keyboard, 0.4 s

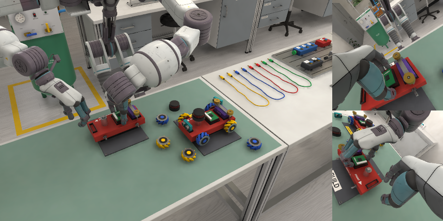R -342 647 732, 0 100 0, 87 0 -48, 38, tips 22 29 153, 34 87 155, 9 87 154. L -199 699 812, -2 100 4, 51 5 -86, 64, tips 21 -16 153, 34 -100 155, 9 -100 155. Base. Camera 780, -1 64 77, 100 1 0

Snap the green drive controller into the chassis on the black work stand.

L> f1 x7 thumb 0 -4 0 index 0 5 0 middle 0 5 0
